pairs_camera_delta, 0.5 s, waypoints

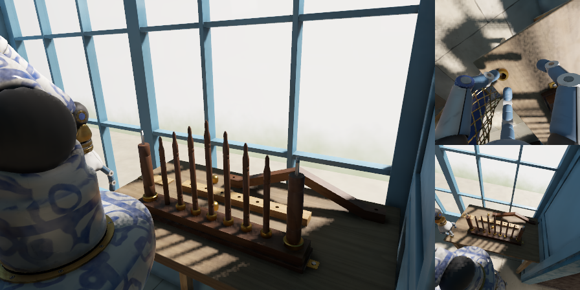R -365 155 875, 7 93 36, 100 -5 -5, 59, tips 0 -25 147, 55 32 147, -20 12 146. Base. Camera 473, -4 -94 -34

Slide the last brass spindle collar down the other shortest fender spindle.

position x=+0 y=+9 z=+3 rotation rx=+0.1 ry=-0.1 rz=+0.1 grip=+4 thumb thumb_x=+0 thumb_y=-6 thumb_z=+0 index index_x=-6 index_y=-4 index_z=+0 middle middle_x=-6 middle_y=+3 middle_z=+1 | base forward=+0 left=+0 turn_left=+0.0
